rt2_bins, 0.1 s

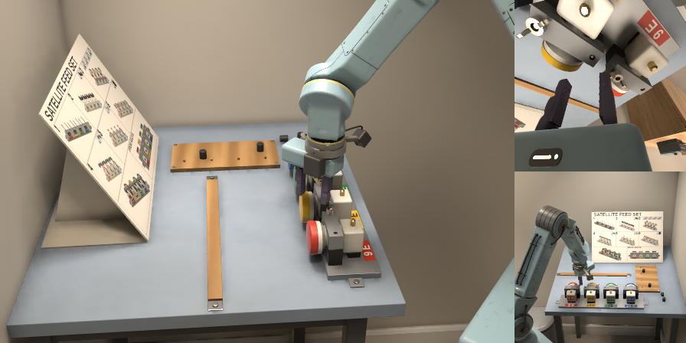R 487 100 98, 0 0 -100, -100 0 0, 40. Base. Camera -3 929 692, 53 -69 -49, -80 -61 -1

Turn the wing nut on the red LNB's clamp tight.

0 121 128 128 128 128 134 112 128 128 128
